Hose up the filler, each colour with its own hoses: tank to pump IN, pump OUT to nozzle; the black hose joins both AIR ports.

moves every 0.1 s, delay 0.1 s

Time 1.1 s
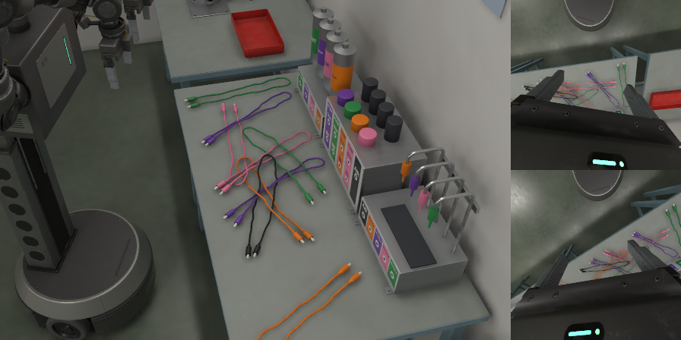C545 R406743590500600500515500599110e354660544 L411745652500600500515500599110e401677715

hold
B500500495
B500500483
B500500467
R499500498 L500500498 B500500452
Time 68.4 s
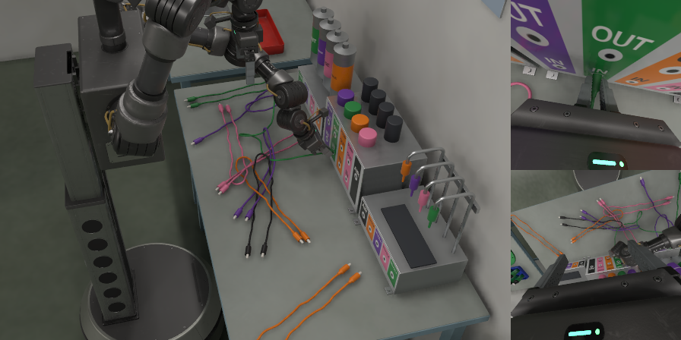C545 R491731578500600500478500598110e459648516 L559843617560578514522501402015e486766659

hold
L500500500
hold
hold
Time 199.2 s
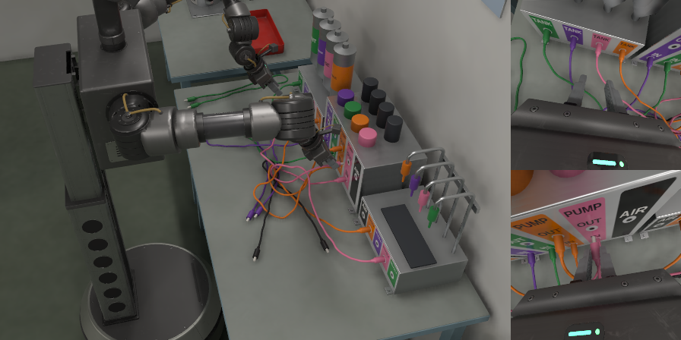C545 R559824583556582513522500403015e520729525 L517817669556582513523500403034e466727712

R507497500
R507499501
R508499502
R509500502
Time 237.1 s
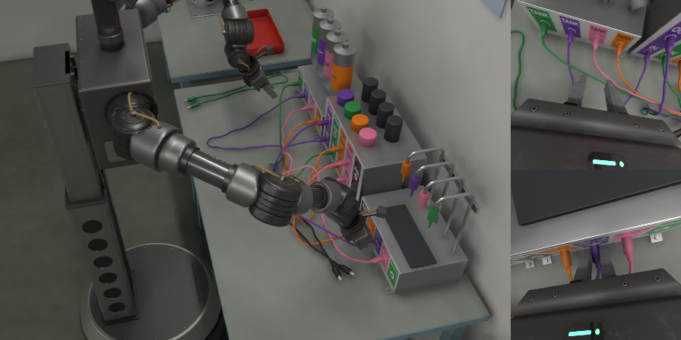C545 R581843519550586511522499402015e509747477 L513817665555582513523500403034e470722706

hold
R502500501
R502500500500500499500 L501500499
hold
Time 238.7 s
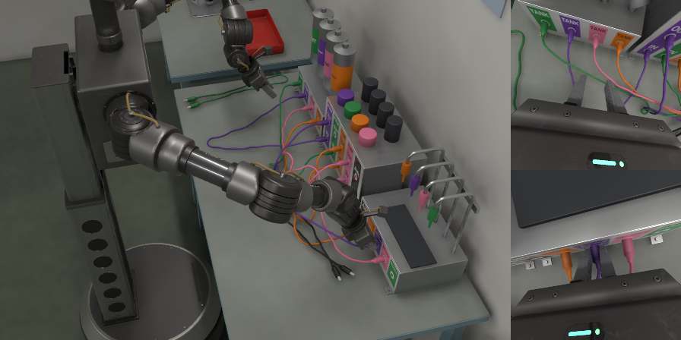C545 R582843519548587510522499402015e510747480 L512817665555582513522500403034e470722706

R512498506501500498500
R508499504502500496500
R503499502
R499499501 L502501500
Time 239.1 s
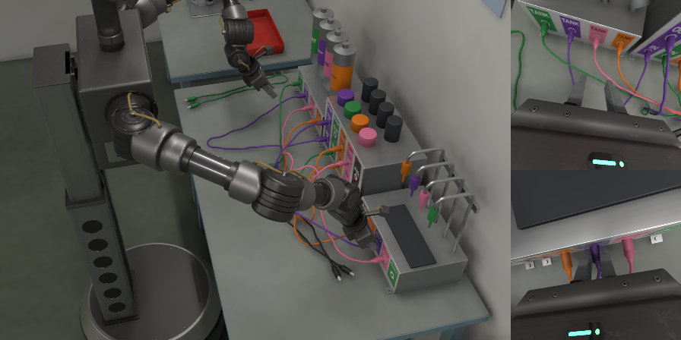C545 R582843519548587510522499402015e510746479 L513817665555582513523500403034e470722707

R498499501
R498499501 L501500499
R498499501
R498499500
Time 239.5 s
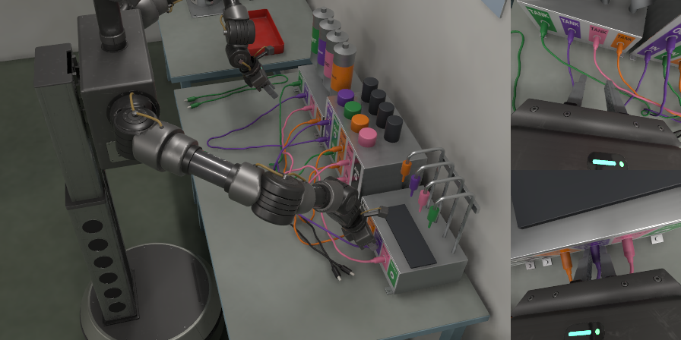C545 R582843519549586511522500402015e510746478 L514817665555583513523500403034e470722706

hold
R499499500499500500500 B500500500
hold
R499499500500500500500
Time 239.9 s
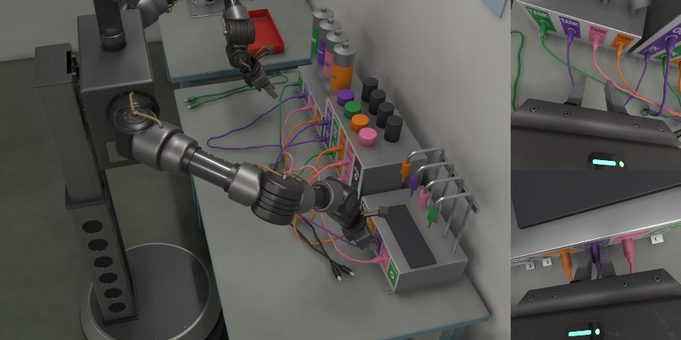C545 R582843519549586510521499402015e509746477 L514817665555583513523500403034e470722706

hold
R500499500500500500500
hold
hold
hold
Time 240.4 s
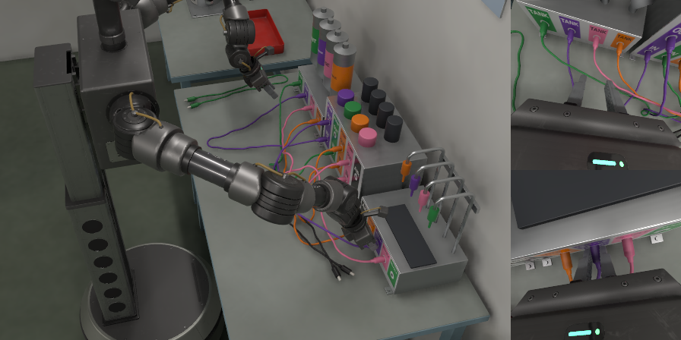C545 R582843519549586510521499402015e510746478 L514817665555583513523500403034e470722706

R500500500500500500515
hold
hold
R499500500
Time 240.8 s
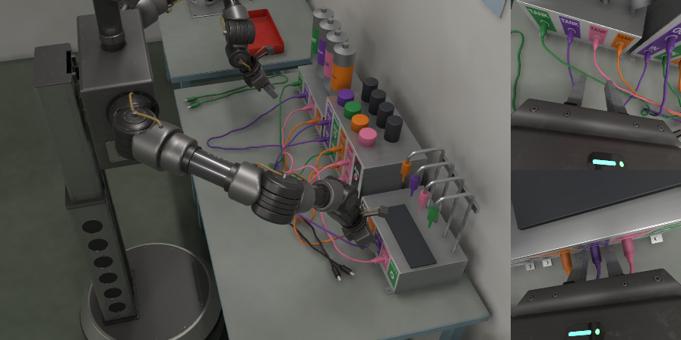C545 R582843519549586510521499402030e510746478 L514817665555583513523500403034e470722706

R498498500 L499500500500499500500
R496492499501499499500 L497501501500496500500
R492484497502499498500 L493501503501491500500
R482470495 L487502505501483500500
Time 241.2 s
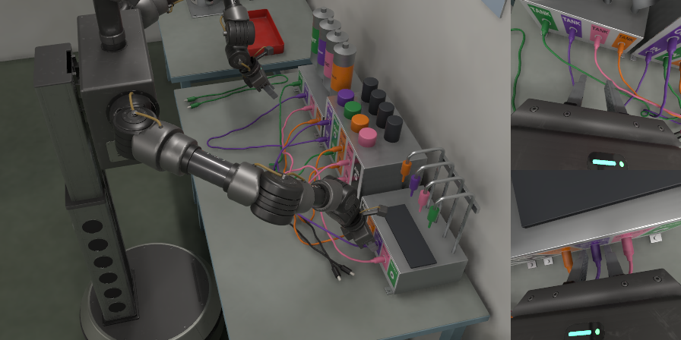C545 R580840519550586511522500402030e508745475 L512818666554583516528500404034e472722704

R472458492501500498504 L482503507500476500500
R463452490500500497500 L479504509500471500500e525493454
R457455489501500497500 L478504511501468500500e525488446
R456467490501499496500 L477504511501467500500e521484445
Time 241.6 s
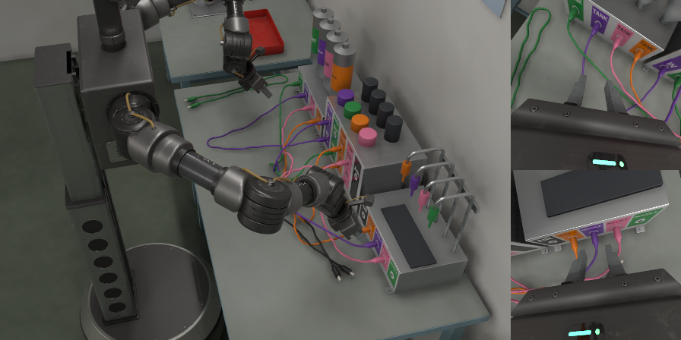C545 R567822516553584512522500402034e499735460 L505819669545583534561500421034e481719687

R459482490501499497500 L477504512501467500500e515488453
R469493493500500498500 L477505512500466500500e509496469
R481497496500500498500 L477505512500466500500
R491500499500500499500 L477506511500467500500e504500487
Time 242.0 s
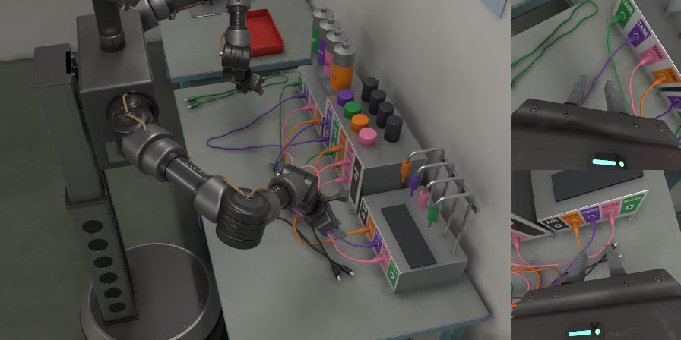C545 R554818512557581513522500403034e490734451 L496821673525582551590499456034e485716674

L477506512500467500500e503497488
L477504511500468500500e501499495
L477504510500468500500
L477505510500467501500
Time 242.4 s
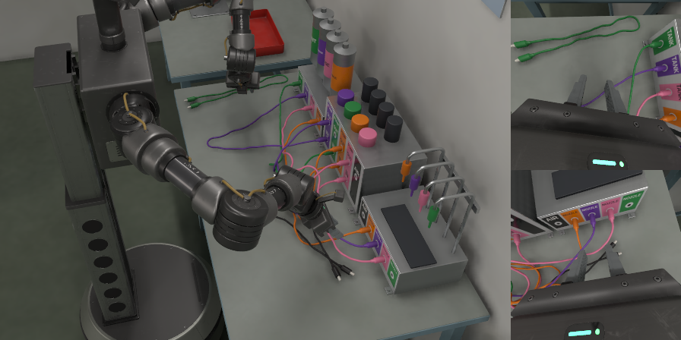C545 R553818512557581513522500403034e489734451 L486823678501582557600499500034e486716672

L477505511500467501500
L477505512500468500500
L476505511500468500500
L477505511500468500500
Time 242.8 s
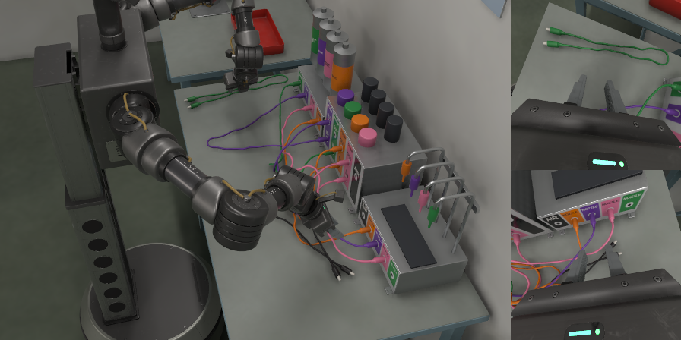C545 R553818512557581513522500403034e489734451 L477825682475582552590499544034e484720681

L477505510500468500500e489506528
L477505511500468500500
L477505511500468500500
L477505511499467500500e477512542
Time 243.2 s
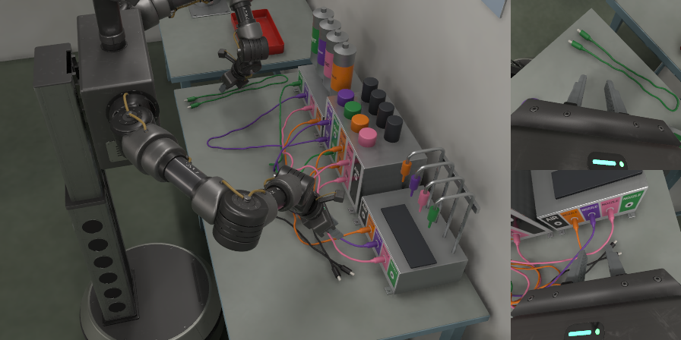C545 R553818512557581513522500403034e489734451 L468827686455582536562499579034e478723694

L477505510499467500500
L477505511500468500500
L477505510500468500500
L477505510500468500500
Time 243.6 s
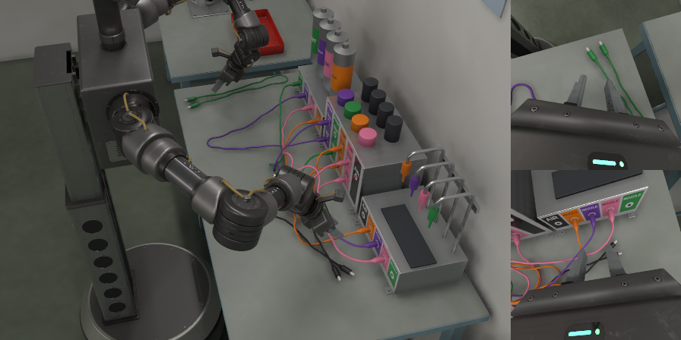C545 R553818512557581513522500403034e489734451 L460829690445582516526499596034e470726707

L477505511500467500500
L477507511500468500500
L479511510499469500500e454516537
L483519508499475500500e463521527
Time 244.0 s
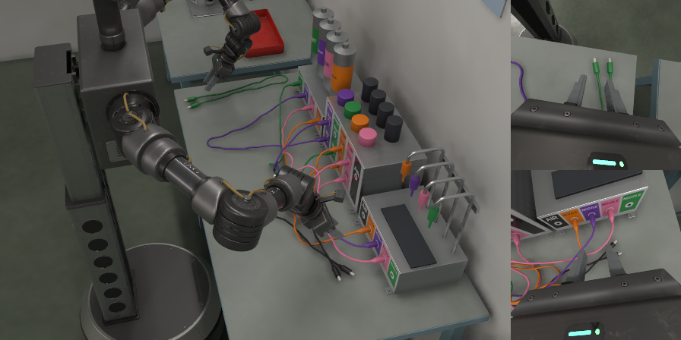C545 R553818512557581513522500403034e489734451 L450832695445582487476500597034e450732726

L488526506500482500500e473527517
L494524503e486524507
L498518501500497500500
L500509499
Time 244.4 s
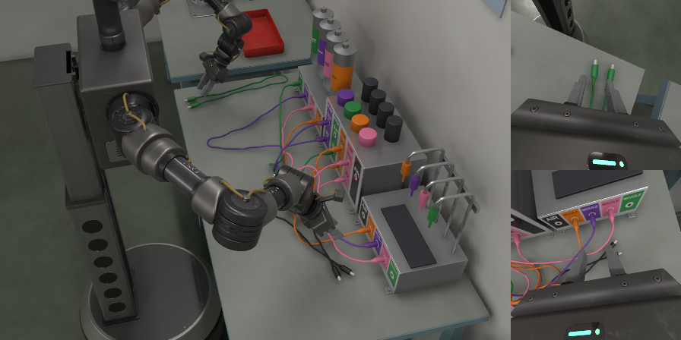C545 R553818512557581513522500403034e489734451 L447841696447582478461500592034e443741730

hold
hold
hold
L500500500500500500495
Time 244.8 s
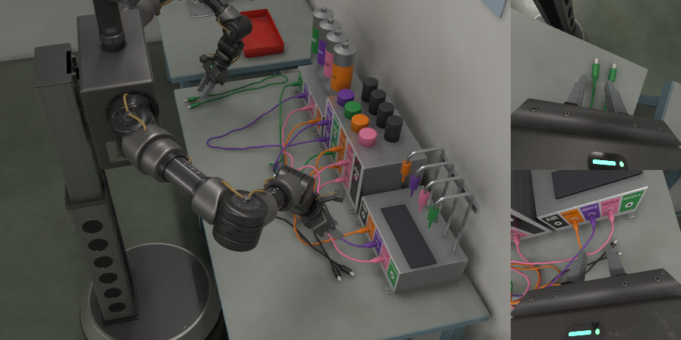C545 R553818512557581513522500403034e489734451 L447842696447582477461500592034e443741730

L498502499500499500500
L496506498500497500500
L492510497500495500500
L489514495500494500500e488514505
L488516494500495500500e487519505
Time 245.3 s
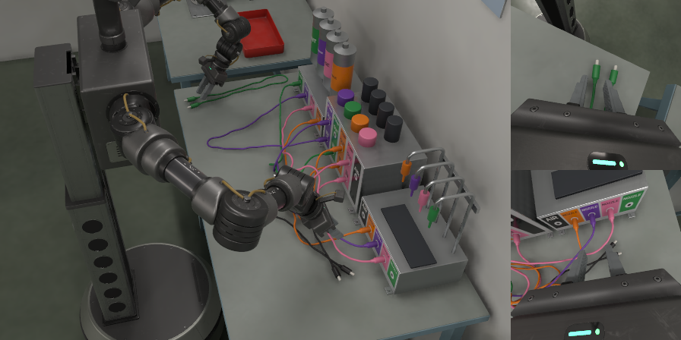C545 R553818512557581513522500403034e489734451 L445844695448582476457500590029e442743731

L489517494500496500500
L491515495500497500500
L493511496
L495507497
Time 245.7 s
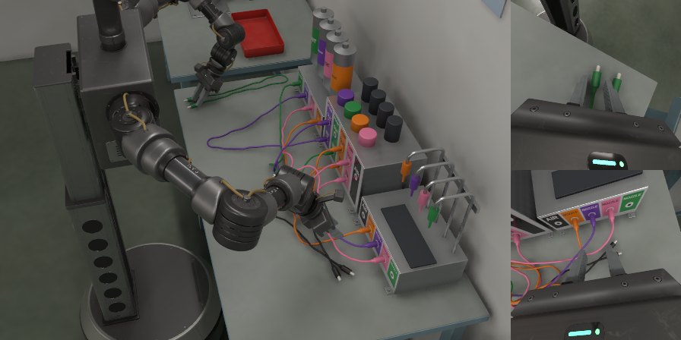C545 R553818512557581513522500403034e489734451 L441851693450582472452500588029e438750732

L496505498
hold
hold
hold
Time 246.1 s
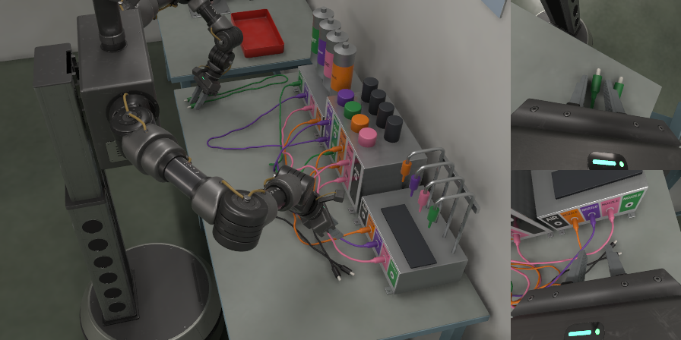C545 R553818512557581513522500403034e489734451 L439853692450582472452500587029e437751732

L500500500500500500471
hold
hold
hold
hold
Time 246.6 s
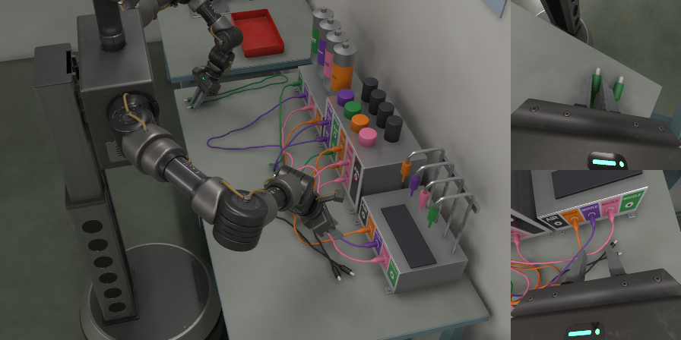C545 R553818512557581513522500403034e489734451 L439853692450582472452500587015e437751732

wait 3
L500492500
L501482499500501499500
L507468495500507499500
L514459490500515500500
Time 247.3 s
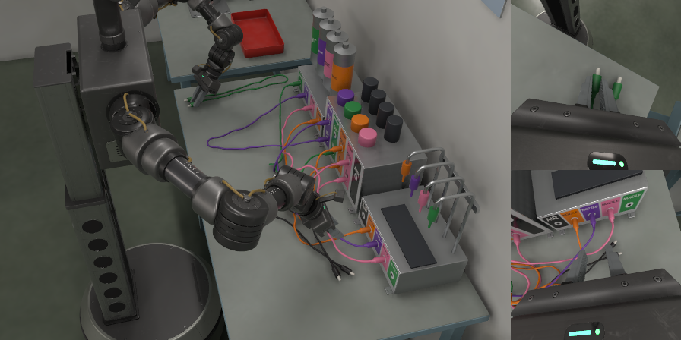C545 R553818512557581513522500403034e489734451 L440848692450582473453500588014e437747733

L523462484500523501500
L529470480500529501500e556476467
L532475478500532501500e563472456
L533476478501533500500e561468449
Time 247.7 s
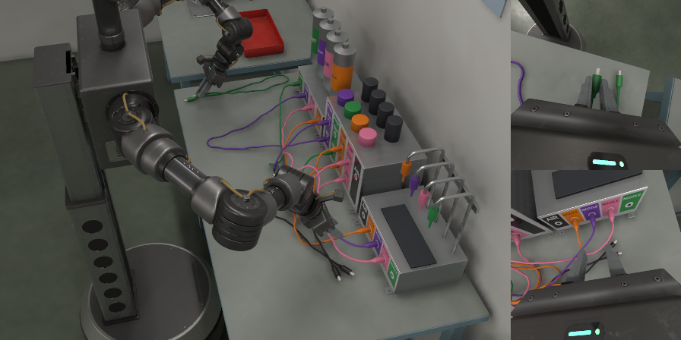C545 R553818512557581513522500403034e489734451 L449834686444582491484500599014e456737722

L532477477500533500500e555468444
L531478477500533500500e549466439
L532479477500532500500e541468438
L532481476501532500500e534474438
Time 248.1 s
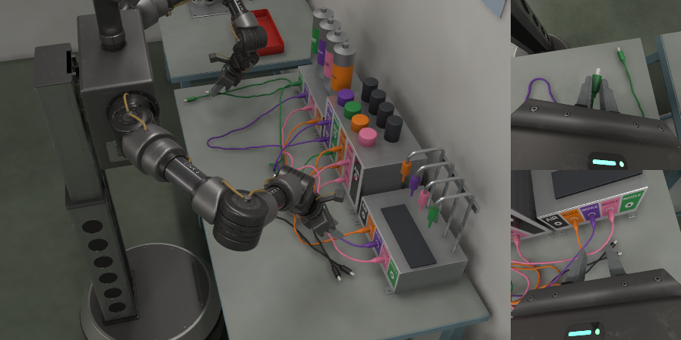C545 R553818512557581513522500403034e489734451 L461826678445582514524500597014e472727704

L532482475500532500500e527478440
L531483474500532500500e522474436
L531485474500532500500e516474437
L531486474500532500500
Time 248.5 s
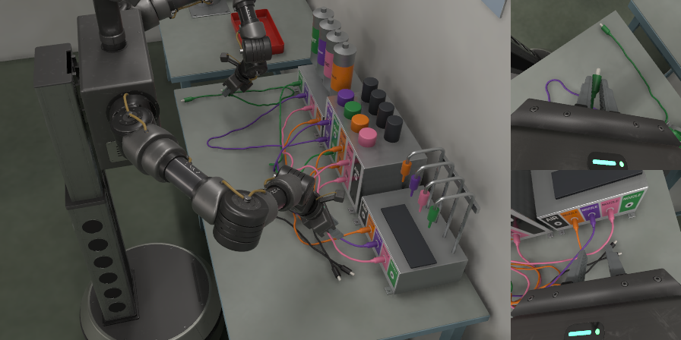C545 R553818512557581513522500403034e489734451 L473819668456582536564500577014e484717679

L531487472500533500500
L531488472500533499500
L531489472500532499500
L531490472500532499500
